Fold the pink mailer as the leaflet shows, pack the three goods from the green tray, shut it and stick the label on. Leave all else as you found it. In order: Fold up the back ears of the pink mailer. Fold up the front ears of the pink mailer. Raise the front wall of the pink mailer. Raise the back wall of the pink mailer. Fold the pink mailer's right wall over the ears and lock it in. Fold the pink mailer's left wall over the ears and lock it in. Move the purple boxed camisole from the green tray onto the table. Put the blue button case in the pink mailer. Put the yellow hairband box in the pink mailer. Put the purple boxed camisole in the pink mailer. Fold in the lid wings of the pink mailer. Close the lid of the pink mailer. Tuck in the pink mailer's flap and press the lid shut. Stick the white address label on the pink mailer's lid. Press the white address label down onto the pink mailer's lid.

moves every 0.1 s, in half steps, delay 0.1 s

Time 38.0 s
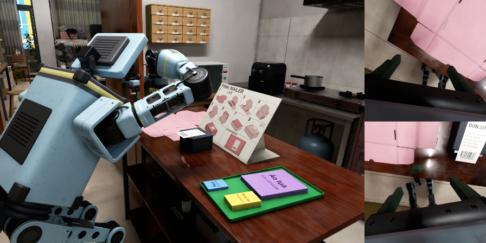C518 R469577535500600500576501435110e513541474 L424593616500600500576500435110e347550614

hold
R500496500 L500496500
R500488500e505512511 L500488500e503510505
R499476498e508514519 L499476498e504512507
R500466500e505504518 L500466500e505500504
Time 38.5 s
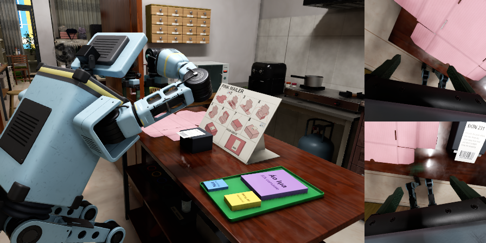C518 R469574535499600500576501435110e514543476 L424590615500600500576500435110e348551615

R500458500502500499500e501492516 L500456500502500499500e506490501
R500450500e498484516 L500448500e509484499
R500444500e495478515 L500444500e511478498
R500450500e496476512 L500450500e508474497
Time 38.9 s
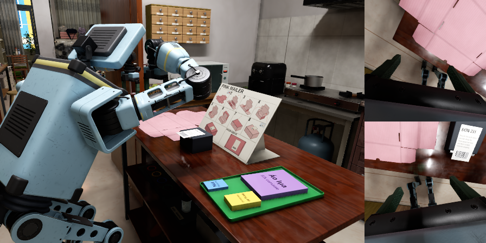C518 R469563535500600501576501435110e513540479 L424579615501600500576500435110e349547615

R500454500e494474509 L500454500e506470498
R500460500e494472506 L500460500e505472497
R500462500e496474505 L500462500e505476497
R500460500e496472505 L500460500e505474497
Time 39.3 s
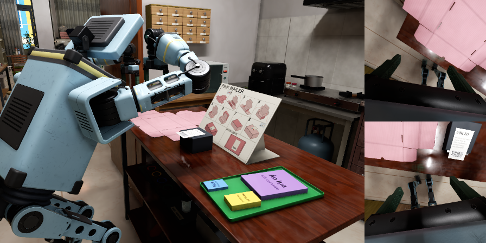C518 R469554535500600501576501435110e513534481 L424570615501600500576500435110e350541614

R500456500e495466503 L500456500e505468497
R500456500e496462500 L500456500e504466495
R500454500e494458499 L500452500e506466494
R500454500e493454497 L500454500e506466494
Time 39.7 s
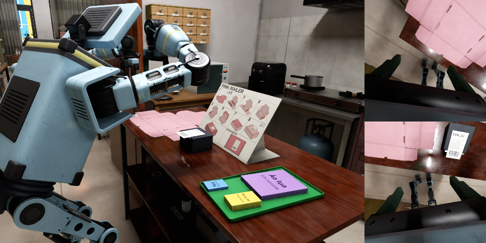C518 R469544535500600501576501435110e511526481 L424560615501600500576500435110e352534613

R500454500e494454494 L500454500e503464493
R500454500e494454494 L500454500e505464492
R499454498e491452494 L500452500e506466491
R500458500e493458493 L500460500e506470491
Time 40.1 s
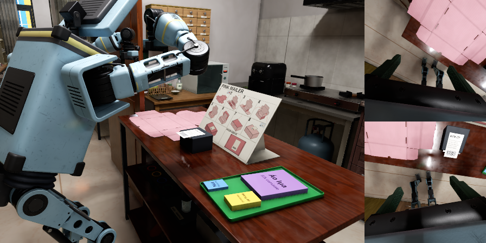C518 R468534535500600501576501435110e510516480 L424549615501600500576500435110e353526611

R500462500e491460494 L500464500e503472491
R501468502e493464493 L500468500e505474490
R501478502e493468490 L500478500e502478489
R501490502 L501492502e502488492
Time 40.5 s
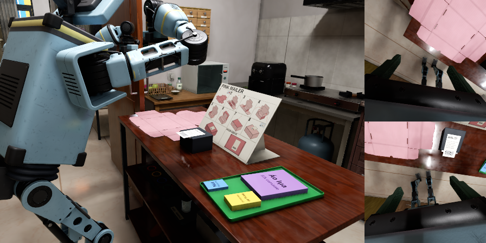C518 R469527535500600501576501435110e508508478 L424543615501600500576500435110e353521609

R501500502498500501500 L501504502498500501500
hold
hold
hold
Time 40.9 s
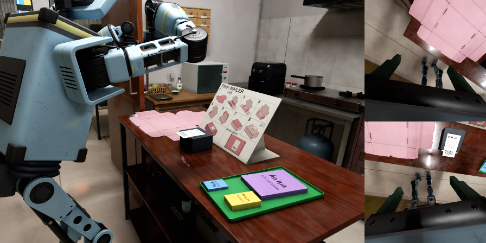C518 R469527535499600500576501435110e508507478 L424544616500600499576499435110e354521609

hold
R477504505503512515490e501496494 L499504506503496498490
R456512509502524529500e505490482 L497512514506494498500e485496503
R447512510501530538500e506490480 L495516518506494498500e481492503
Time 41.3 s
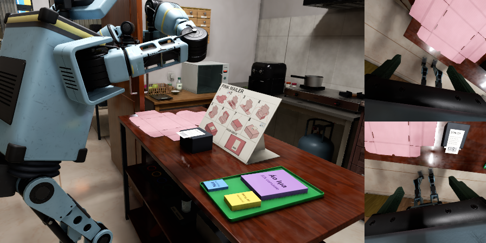C518 R464529536489599501570509429100e509506476 L424545617501600501578500437100e352521609

R445506511499532539500e506504487 L494514516505494497500e481494503
R447500513496534541500 L495516515505494497500e485496503
R445496514492536543500 L495518518506494498500e482496502
R446490516491538544500 L496518517506494498500e484496501
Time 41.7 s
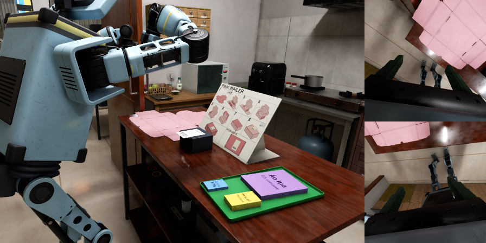C518 R453529539460592505544524414100e510509474 L423549620502600506580501441100e349520610

R446484516489538545500e507536500 L494518516505494497500e484498501
R449478517484540549500 L494520516505494497500e485502503
R452476522478542550500 L494522516506494498500
R456466528474546552500 L495520515506494498500
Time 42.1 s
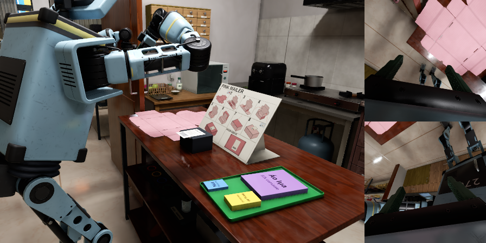C518 R442525543433574511508522403100e511516474 L422553624504599510583502444100e345521610

R460460531471548555500 L495520515507496496500
R468456535466548558500 L494524513507496496500
R477452541461548561500e505522490 L494524513505496497500
R488452548456548564500e506520487 L497524514506496498500
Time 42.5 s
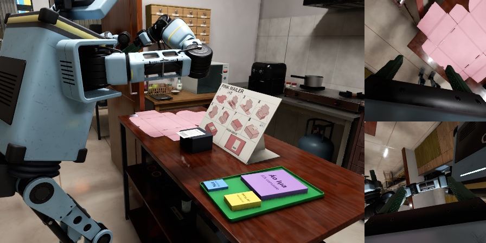C518 R435516551414545524469491405100e512522473 L420558627506599514585503447100e342523611

R498452552453548566500 L500526512508496497500
R509456558449548569500 L500528507507498496500
R521458565446548571500 L502526506507500496500
R533468569444546575500 L502526506505500497500
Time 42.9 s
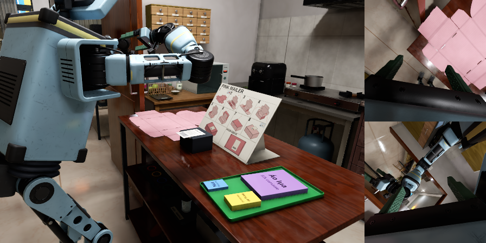C518 R437506563412512545457439433100e513526471 L420564629508598519586503449100e340526611

R546478571442546576500 L505528504505500497500
R557492573440544577500 L507528500507500496500
R563504571438544578500 L509528496507502496500
R569522570440542580500 L512528492505504497500
